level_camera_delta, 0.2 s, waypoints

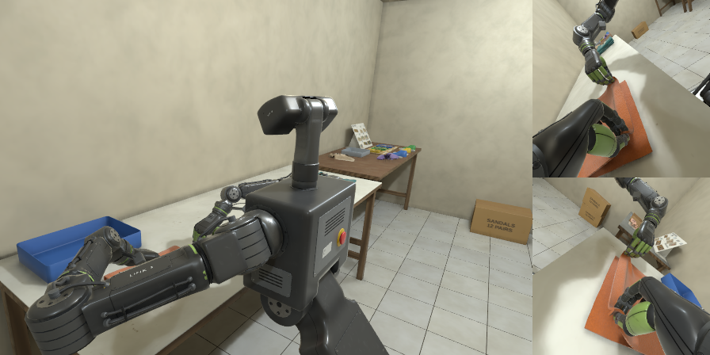R -184 574 1045, -8 99 -8, -64 -12 -76, 1, tips 16 41 123, 21 58 125, 4 56 125, -13 52 122, -28 54 109. L -313 570 835, 5 99 11, -48 12 -87, 0, tips 17 -43 123, 21 -57 125, 4 -56 125, -13 -51 122, -28 -53 110. Base. Camera 1438, 1 27 96, 100 -5 0

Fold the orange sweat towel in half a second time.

R512530494503494498499t501510497i500494498m500497498r500500500l500500500 L508532492497506502500t500491496i500508497m500503499r500499500l500500500 B500500500
